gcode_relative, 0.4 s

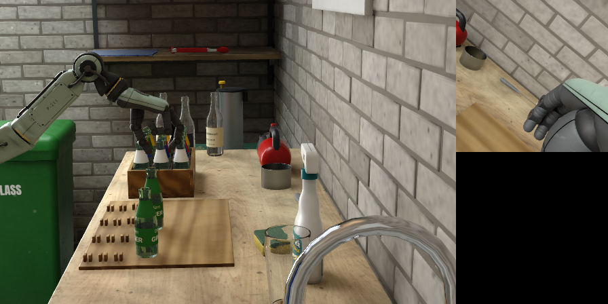R 326 -498 1097, 8 -17 -98, 40 -90 19, 41, tips 20 26 149, 31 86 150, 8 86 150, -14 48 80. Base. Camera -1303 -1178 1466, 93 29 -22, 29 -96 -1

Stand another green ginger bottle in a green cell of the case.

G91 G1 X-80.1 Y-12.8 Z-2.6 A-0.4 B-0.3 C-6.3 S41.3
